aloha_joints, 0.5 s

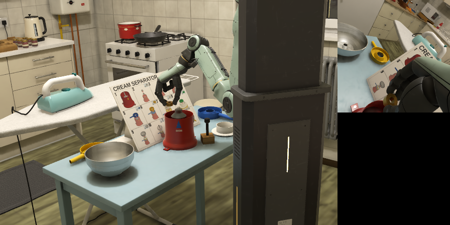R joints -12 5 120 32 -102 -46, 470 200 203, 0 1 -100, 32 95 1, 21, tips 20 36 148, 31 77 150, 8 76 150, -13 51 67. Torso joints 694. Base. Camera -1189 544 723, 93 -19 -32, -22 -98 -5
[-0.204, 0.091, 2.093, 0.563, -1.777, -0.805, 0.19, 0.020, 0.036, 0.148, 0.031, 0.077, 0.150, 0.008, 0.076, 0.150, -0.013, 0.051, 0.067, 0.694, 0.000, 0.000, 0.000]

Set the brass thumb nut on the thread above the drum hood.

[-0.102, 0.107, 2.068, 0.591, -1.820, -0.875, 0.06, 0.020, 0.045, 0.146, 0.030, 0.073, 0.149, 0.008, 0.071, 0.148, -0.013, 0.051, 0.067, 0.694, 0.000, 0.000, 0.000]
